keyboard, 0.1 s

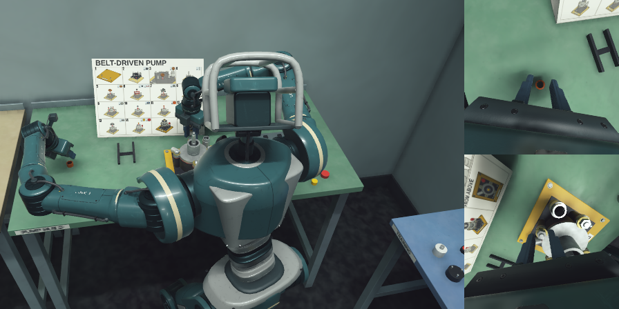R -81 977 1141, -1 100 0, 82 0 -58, 27. L -514 1026 1064, 15 86 48, 96 0 -30, 34. Base. Camera 1082, 5 68 73, 100 -7 0

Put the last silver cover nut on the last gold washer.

R> d9 r6 w10 i1
